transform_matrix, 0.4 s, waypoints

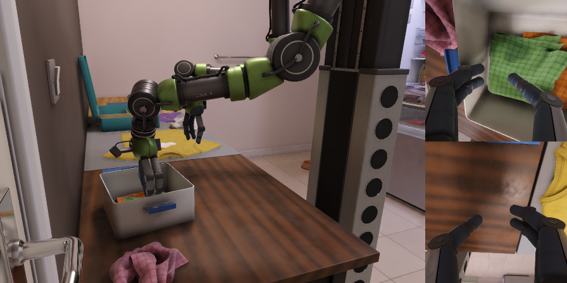R 342 -264 122, 0 0 -100, 19 -98 0, 42, tips 0 -30 146, 12 29 147, -12 29 147. L 547 66 81, -5 31 -95, 16 -93 -31, 37, tips 0 28 145, 12 -26 146, -12 -26 146. Base. Camera 627 792 425, -31 -91 -28, -95 32 1
right matrix: 0.981 0.193 -0.002 0.342 0.193 -0.981 0.000 -0.264 -0.002 0.000 -1.000 0.122; gripper: 0.042; thumb: 0.000 -0.030 0.146; index: 0.012 0.029 0.147; middle: -0.012 0.029 0.147
left matrix: 0.985 0.165 -0.050 0.547 0.172 -0.935 0.310 0.066 0.004 -0.314 -0.949 0.081; gripper: 0.037; thumb: 0.000 0.028 0.145; index: 0.012 -0.026 0.146; middle: -0.012 -0.026 0.146
base: 0.000 0.000 0.000

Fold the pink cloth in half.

right gripper: 0.043; thumb: 0.000 -0.032 0.146; index: 0.012 0.028 0.147; middle: -0.012 0.030 0.147
left matrix: 0.985 0.172 -0.029 0.547 0.174 -0.975 0.138 0.113 -0.004 -0.141 -0.990 0.143; thumb: 0.000 0.028 0.146; index: 0.012 -0.026 0.147; middle: -0.012 -0.025 0.147
base: 0.000 0.000 0.001
